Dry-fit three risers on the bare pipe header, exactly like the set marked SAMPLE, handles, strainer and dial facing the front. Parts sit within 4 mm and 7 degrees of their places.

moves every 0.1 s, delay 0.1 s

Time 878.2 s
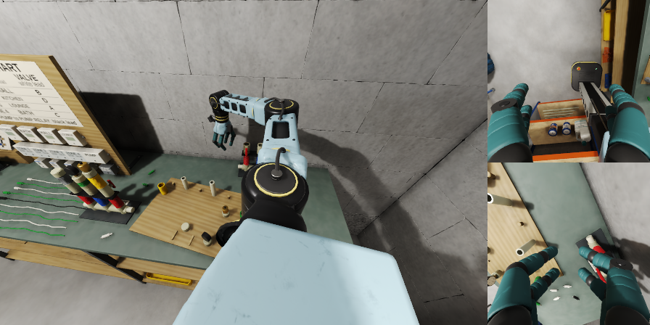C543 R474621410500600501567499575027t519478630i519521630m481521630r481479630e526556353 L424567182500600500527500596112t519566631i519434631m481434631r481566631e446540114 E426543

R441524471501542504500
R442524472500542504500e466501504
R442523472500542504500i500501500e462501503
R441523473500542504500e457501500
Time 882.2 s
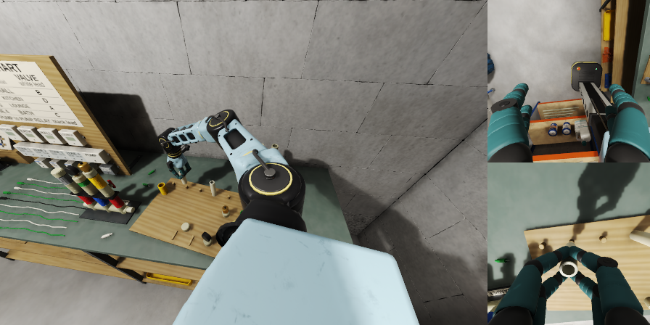C543 R423648388494600505592507462000t519496631i519507631m481506631r481495631e488563351 L424567182500600500527500596112t519566631i519434631m481434631r481566631e446540114 E426543

hold
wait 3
R502499500
hold
hold
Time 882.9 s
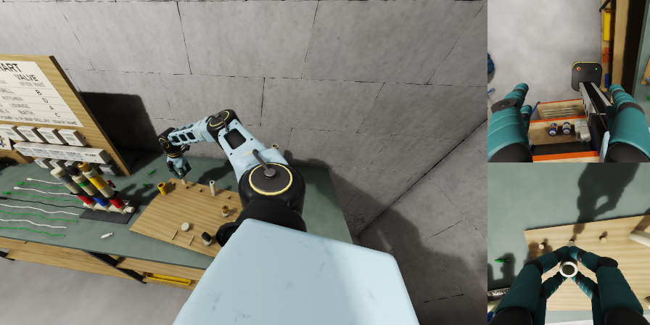C543 R423648388494600505592507462000t519496631i519507631m481506631r481495631e488563351 L424567182500600500527500596112t519566631i519434631m481434631r481566631e446540114 E426543

R514493502500502500500
R528486506500503500500
R544477511500505500500
R554472513499506500500
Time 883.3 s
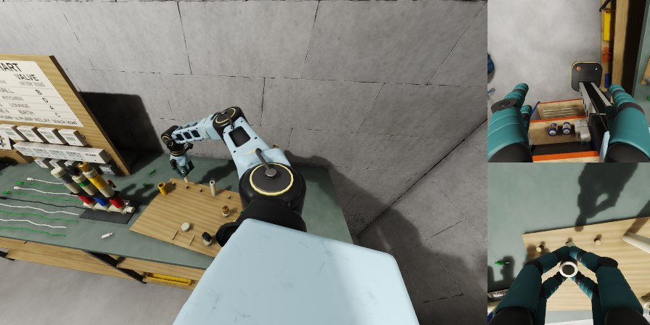C543 R428645389495600506591507460000t519496631i519507631m481506631r481495631e493562352 L424567182500600500527500596112t519566631i519434631m481434631r481566631e446540114 E426543

R560470514499507500500
R562469515499508500500
R562469515499508500500
R562469515499508500500
